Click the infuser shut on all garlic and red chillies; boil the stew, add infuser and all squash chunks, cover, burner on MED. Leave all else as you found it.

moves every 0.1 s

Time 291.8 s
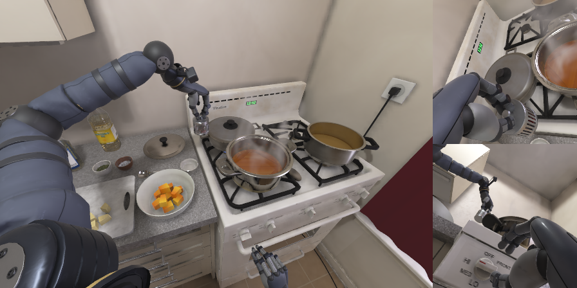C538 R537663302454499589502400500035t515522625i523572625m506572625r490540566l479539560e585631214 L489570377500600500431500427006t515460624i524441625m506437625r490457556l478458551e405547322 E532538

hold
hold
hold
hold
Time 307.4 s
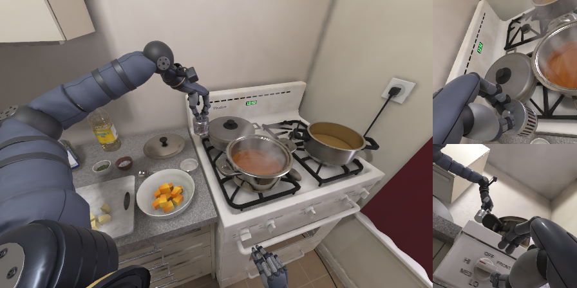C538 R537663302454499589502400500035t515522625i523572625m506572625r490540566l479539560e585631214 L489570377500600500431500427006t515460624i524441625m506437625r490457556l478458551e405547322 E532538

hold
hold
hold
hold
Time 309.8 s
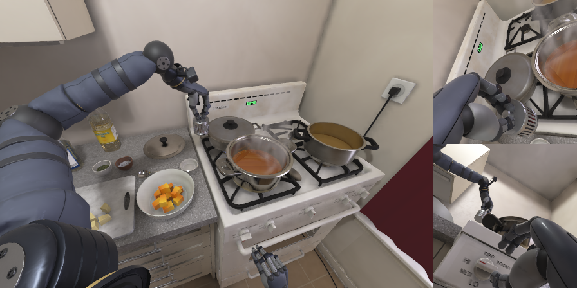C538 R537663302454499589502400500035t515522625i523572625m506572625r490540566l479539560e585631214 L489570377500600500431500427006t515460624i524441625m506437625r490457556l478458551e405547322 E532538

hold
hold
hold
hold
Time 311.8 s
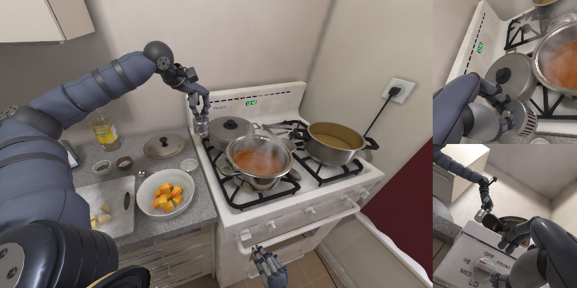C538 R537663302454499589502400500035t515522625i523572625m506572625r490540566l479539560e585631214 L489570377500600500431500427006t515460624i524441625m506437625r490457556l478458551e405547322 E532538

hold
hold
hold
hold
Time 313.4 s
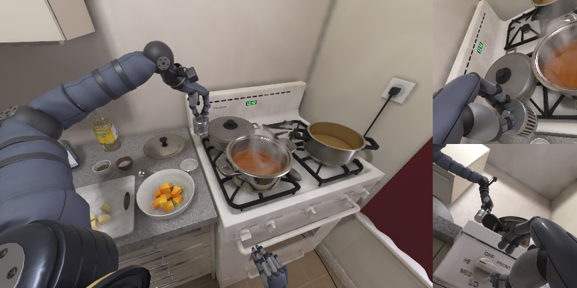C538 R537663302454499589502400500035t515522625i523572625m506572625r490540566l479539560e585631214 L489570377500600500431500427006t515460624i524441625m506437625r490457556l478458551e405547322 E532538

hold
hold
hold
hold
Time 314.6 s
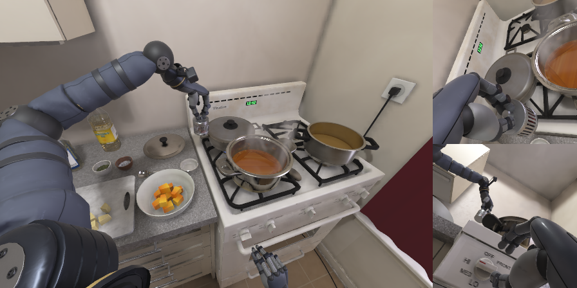C538 R537663302454499589502400500035t515522625i523572625m506572625r490540566l479539560e585631214 L489570377500600500431500427006t515460624i524441625m506437625r490457556l478458551e405547322 E532538

hold
hold
hold
hold
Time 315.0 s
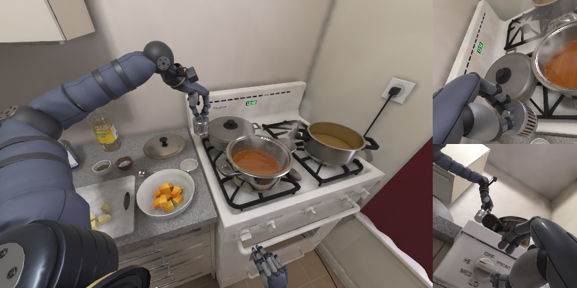C538 R537663302454499589502400500035t515522625i523572625m506572625r490540566l479539560e585631214 L489570377500600500431500427006t515460624i524441625m506437625r490457556l478458551e405547322 E532538

hold
hold
hold
hold
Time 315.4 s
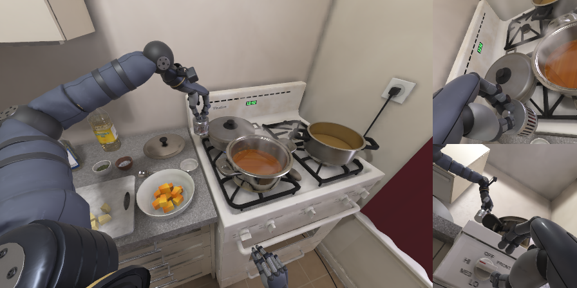C538 R537663302454499589502400500035t515522625i523572625m506572625r490540566l479539560e585631214 L489570377500600500431500427006t515460624i524441625m506437625r490457556l478458551e405547322 E532538

hold
hold
hold
hold
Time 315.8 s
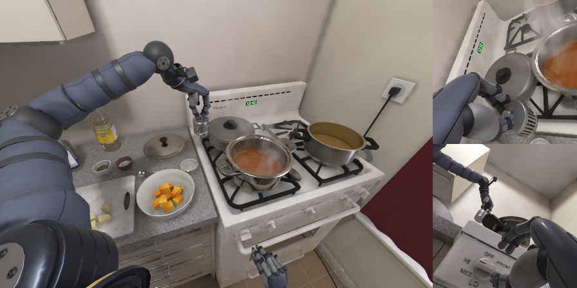C538 R537663302454499589502400500035t515522625i523572625m506572625r490540566l479539560e585631214 L489570377500600500431500427006t515460624i524441625m506437625r490457556l478458551e405547322 E532538

hold
hold
hold
hold
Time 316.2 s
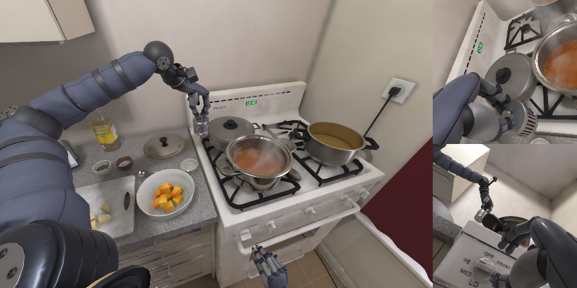C538 R537663302454499589502400500035t515522625i523572625m506572625r490540566l479539560e585631214 L489570377500600500431500427006t515460624i524441625m506437625r490457556l478458551e405547322 E532538

hold
hold
hold
hold
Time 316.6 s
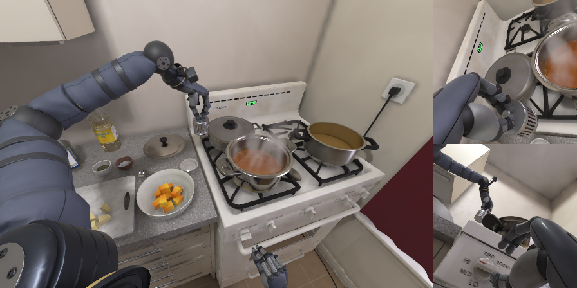C538 R537663302454499589502400500035t515522625i523572625m506572625r490540566l479539560e585631214 L489570377500600500431500427006t515460624i524441625m506437625r490457556l478458551e405547322 E532538

hold
hold
hold
hold
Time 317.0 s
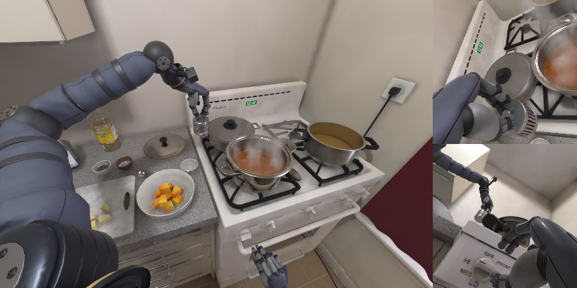C538 R537663302454499589502400500035t515522625i523572625m506572625r490540566l479539560e585631214 L489570377500600500431500427006t515460624i524441625m506437625r490457556l478458551e405547322 E532538

hold
hold
hold
hold
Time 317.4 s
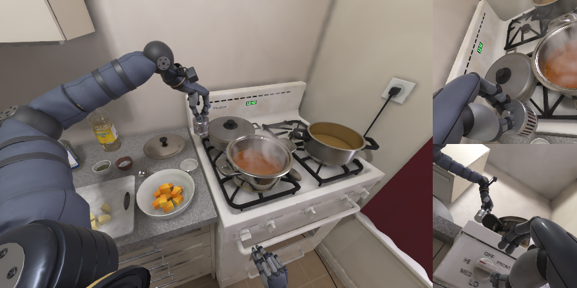C538 R537663302454499589502400500035t515522625i523572625m506572625r490540566l479539560e585631214 L489570377500600500431500427006t515460624i524441625m506437625r490457556l478458551e405547322 E532538

Lt502480491i498508497
hold
hold
hold
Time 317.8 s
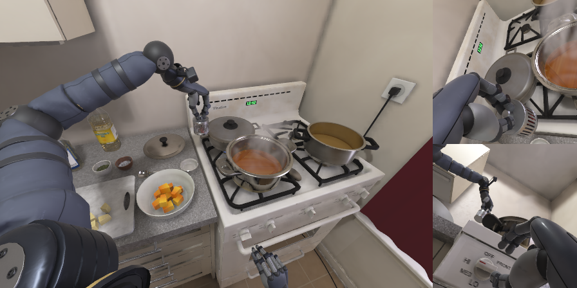C538 R537663302454499589502400500035t515522625i523572625m506572625r490540566l479539560e585631214 L489570377500600500431500427006t514460624i524441625m506437625r490457556l478458551e405547322 E532538

hold
hold
hold
hold
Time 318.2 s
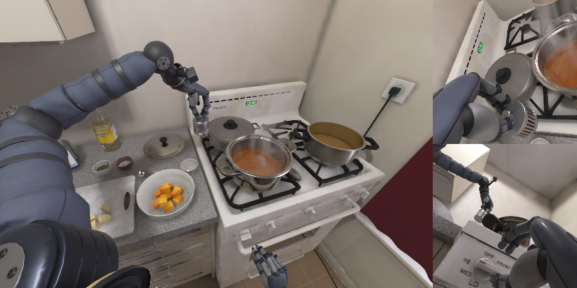C538 R537663302454499589502400500035t515522625i523572625m506572625r490540566l479539560e585631214 L489570377500600500431500427006t514460624i524441625m506437625r490457556l478458551e405547322 E532538

hold
hold
hold
hold
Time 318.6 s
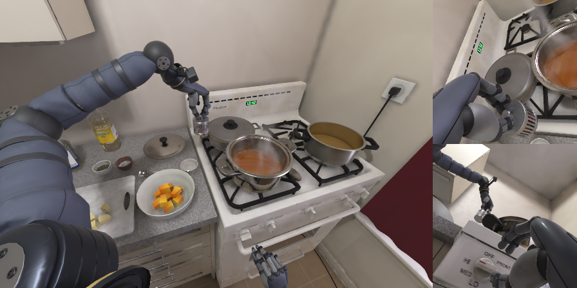C538 R537663302454499589502400500035t515522625i523572625m506572625r490540566l479539560e585631214 L489570377500600500431500427006t514460624i524441625m506437625r490457556l478458551e405547322 E532538

hold
hold
hold
hold
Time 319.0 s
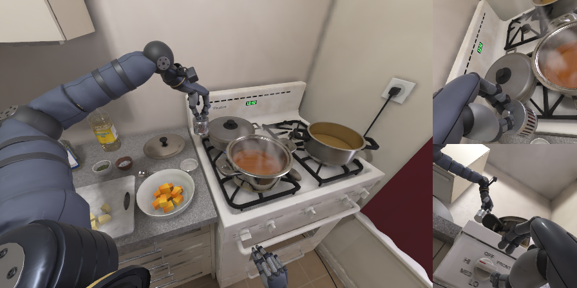C538 R537663302454499589502400500035t515522625i523572625m506572625r490540566l479539560e585631214 L489570377500600500431500427006t514460624i524441625m506437625r490457556l478458551e405547322 E532538

hold
hold
hold
hold
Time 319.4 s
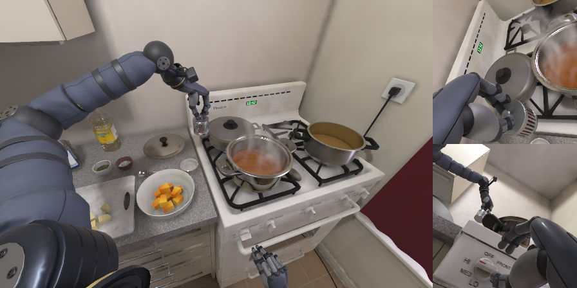C538 R537663302454499589502400500035t515522625i523572625m506572625r490540566l479539560e585631214 L489570377500600500431500427006t514460624i524441625m506437625r490457556l478458551e405547322 E532538

hold
hold
hold
hold
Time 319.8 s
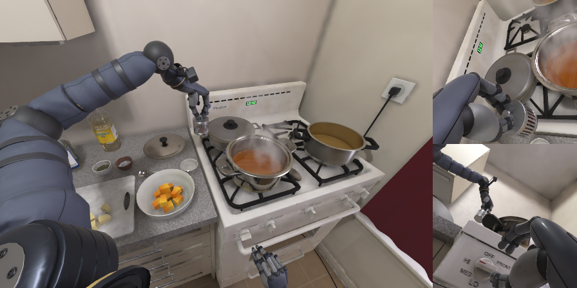C538 R537663302454499589502400500035t515522625i523572625m506572625r490540566l479539560e585631214 L489570377500600500431500427006t514460624i524441625m506437625r490457556l478458551e405547322 E532538

hold
hold
hold
hold
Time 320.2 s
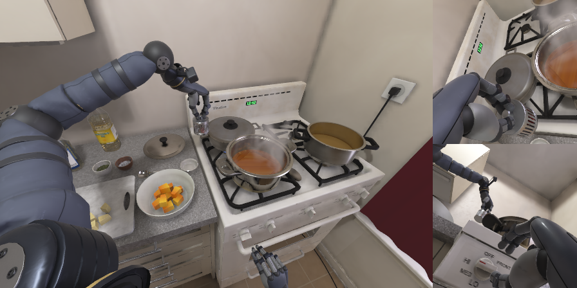C538 R537663302454499589502400500035t515522625i523572625m506572625r490540566l479539560e585631214 L489570377500600500431500427006t514460624i524441625m506437625r490457556l478458551e405547322 E532538

hold
hold
hold
hold
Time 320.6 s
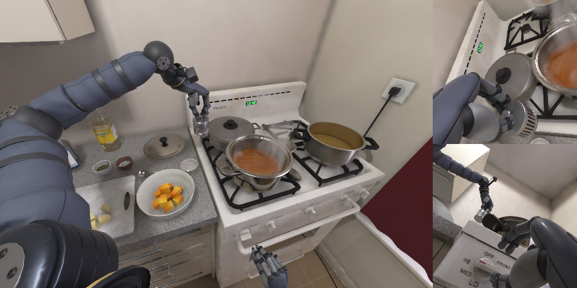C538 R537663302454499589502400500035t515522625i523572625m506572625r490540566l479539560e585631214 L489570377500600500431500427006t514460624i524441625m506437625r490457556l478458551e405547322 E532538

hold
hold
hold
hold
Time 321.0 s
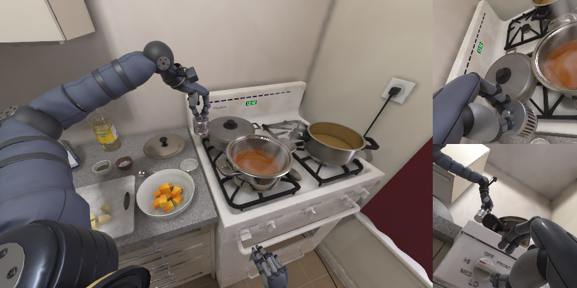C538 R537663302454499589502400500035t515522625i523572625m506572625r490540566l479539560e585631214 L489570377500600500431500427006t514460624i524441625m506437625r490457556l478458551e405547322 E532538

hold
hold
hold
hold
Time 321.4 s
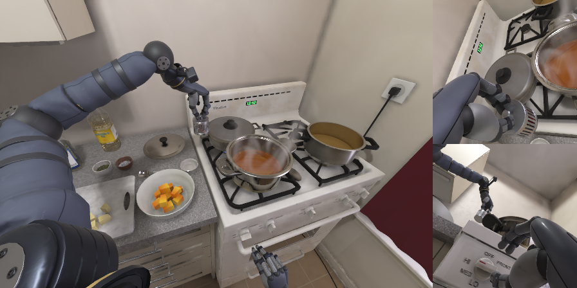C538 R537663302454499589502400500035t515522625i523572625m506572625r490540566l479539560e585631214 L489570377500600500431500427006t514460624i524441625m506437625r490457556l478458551e405547322 E532538

hold
hold
hold
hold
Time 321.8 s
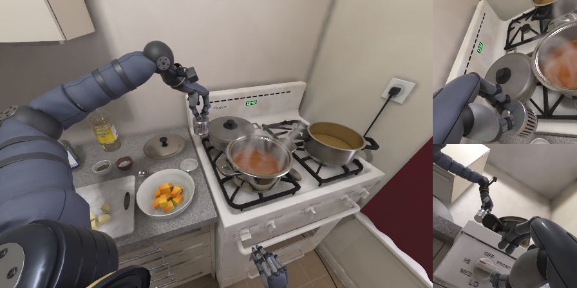C538 R537663302454499589502400500035t515522625i523572625m506572625r490540566l479539560e585631214 L489570377500600500431500427006t514460624i524441625m506437625r490457556l478458551e405547322 E532538

hold
hold
hold
hold
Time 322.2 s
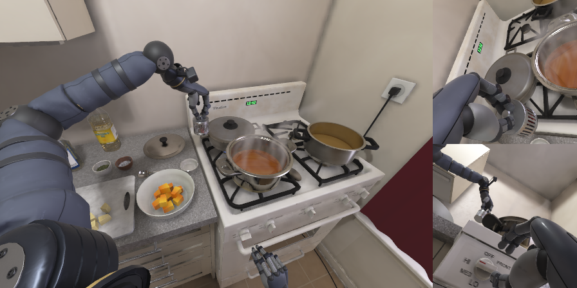C538 R537663302454499589502400500035t515522625i523572625m506572625r490540566l479539560e585631214 L489570377500600500431500427006t514460624i524441625m506437625r490457556l478458551e405547322 E532538

hold
hold
hold
hold
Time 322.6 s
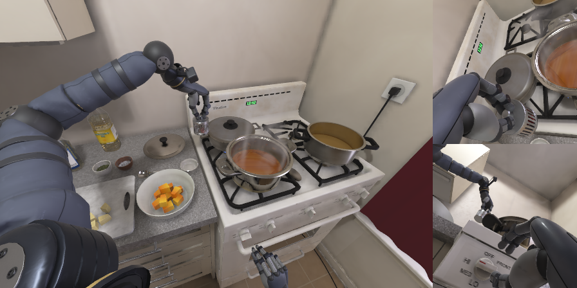C538 R537663302454499589502400500035t515522625i523572625m506572625r490540566l479539560e585631214 L489570377500600500431500427006t514460624i524441625m506437625r490457556l478458551e405547322 E532538

hold
Lt503480492i498509497
hold
hold
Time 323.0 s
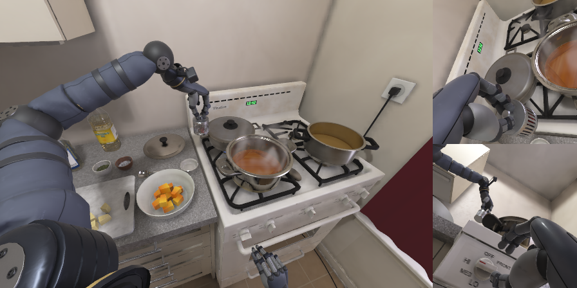C538 R537663302454499589502400500035t515522625i523572625m506572625r490540566l479539560e585631214 L489570377500600500431500427007t515460624i523441625m506437625r490457556l478458551e405547322 E532538

hold
hold
hold
hold
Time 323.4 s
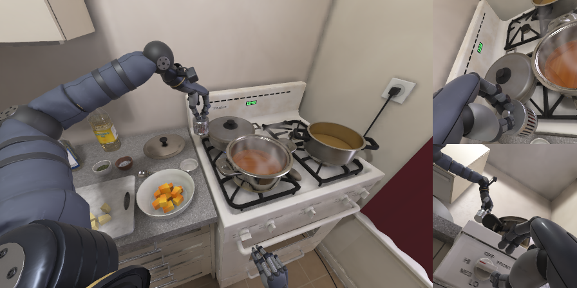C538 R537663302454499589502400500035t515522625i523572625m506572625r490540566l479539560e585631214 L489570377500600500431500427007t515460624i523441625m506437625r490457556l478458551e405547322 E532538

hold
hold
hold
hold
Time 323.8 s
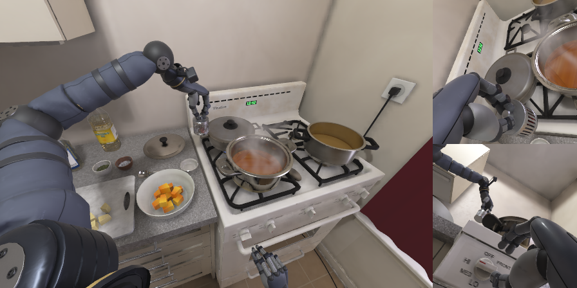C538 R537663302454499589502400500035t515522625i523572625m506572625r490540566l479539560e585631214 L489570377500600500431500427007t515460624i523441625m506437625r490457556l478458551e405547322 E532538

hold
hold
hold
hold
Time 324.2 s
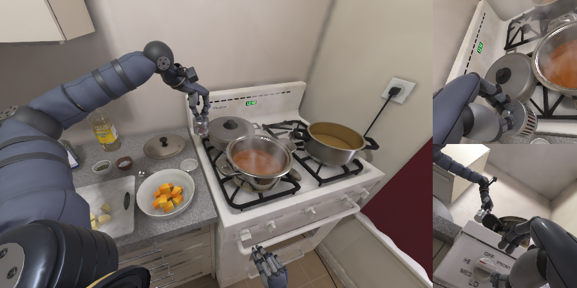C538 R537663302454499589502400500035t515522625i523572625m506572625r490540566l479539560e585631214 L489570377500600500431500427007t515460624i523441625m506437625r490457556l478458551e405547322 E532538

hold
hold
hold
hold
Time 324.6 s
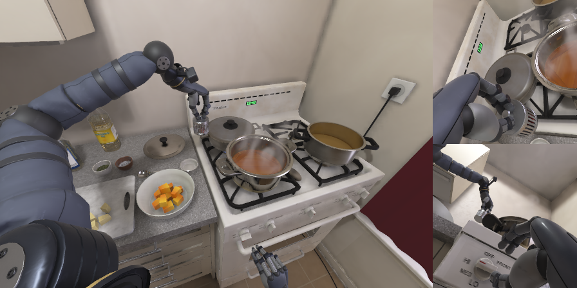C538 R537663302454499589502400500035t515522625i523572625m506572625r490540566l479539560e585631214 L489570377500600500431500427007t515460624i523441625m506437625r490457556l478458551e405547322 E532538

hold
hold
hold
hold
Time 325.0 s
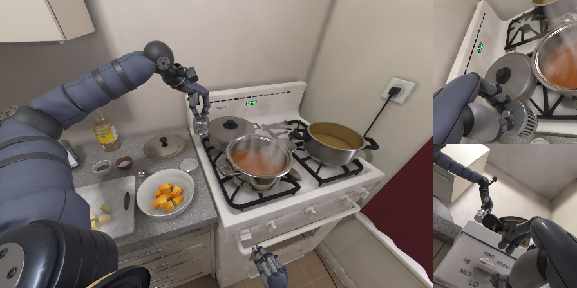C538 R537663302454499589502400500035t515522625i523572625m506572625r490540566l479539560e585631214 L489570377500600500431500427007t515460624i523441625m506437625r490457556l478458551e405547322 E532538

hold
hold
hold
hold
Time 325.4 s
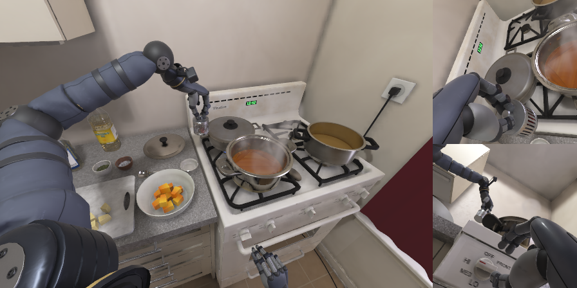C538 R537663302454499589502400500035t515522625i523572625m506572625r490540566l479539560e585631214 L489570377500600500431500427007t515460624i523441625m506437625r490457556l478458551e405547322 E532538

hold
hold
hold
hold
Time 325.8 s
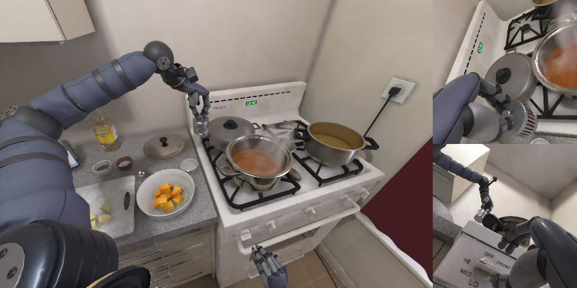C538 R537663302454499589502400500035t515522625i523572625m506572625r490540566l479539560e585631214 L489570377500600500431500427007t515460624i523441625m506437625r490457556l478458551e405547322 E532538

hold
hold
hold
hold
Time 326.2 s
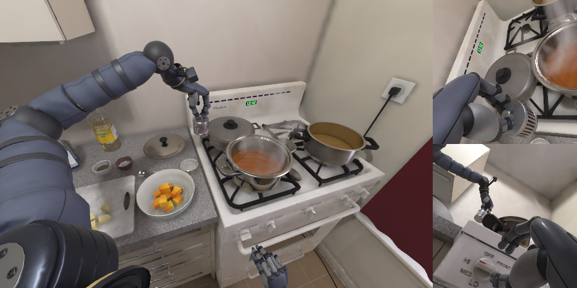C538 R537663302454499589502400500035t515522625i523572625m506572625r490540566l479539560e585631214 L489570377500600500431500427007t515460624i523441625m506437625r490457556l478458551e405547322 E532538

hold
hold
hold
hold
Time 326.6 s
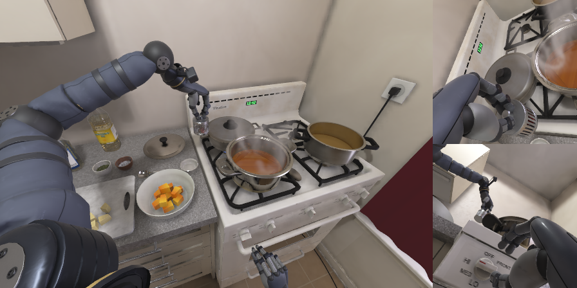C538 R537663302454499589502400500035t515522625i523572625m506572625r490540566l479539560e585631214 L489570377500600500431500427007t515460624i523441625m506437625r490457556l478458551e405547322 E532538

hold
hold
hold
hold
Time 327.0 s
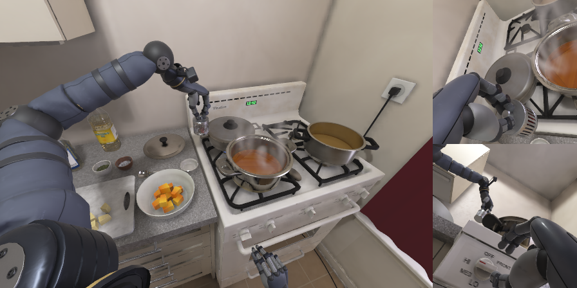C538 R537663302454499589502400500035t515522625i523572625m506572625r490540566l479539560e585631214 L489570377500600500431500427007t515460624i523441625m506437625r490457556l478458551e405547322 E532538

hold
hold
hold
hold
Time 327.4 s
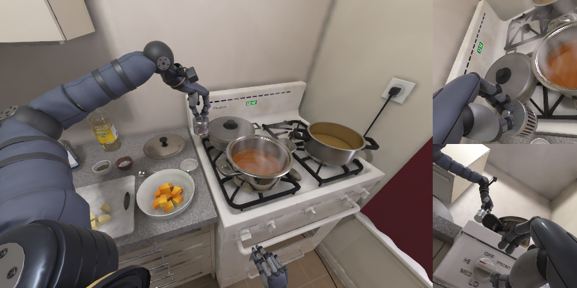C538 R537663302454499589502400500035t515522625i523572625m506572625r490540566l479539560e585631214 L489570377500600500431500427007t515460624i523441625m506437625r490457556l478458551e405547322 E532538

hold
hold
hold
hold
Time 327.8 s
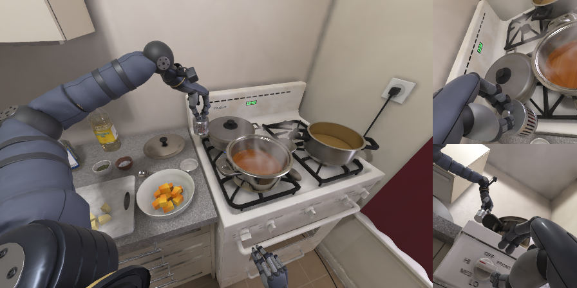C538 R537663302454499589502400500035t515522625i523572625m506572625r490540566l479539560e585631214 L489570377500600500431500427007t515460624i523441625m506437625r490457556l478458551e405547322 E532538

hold
hold
hold
hold
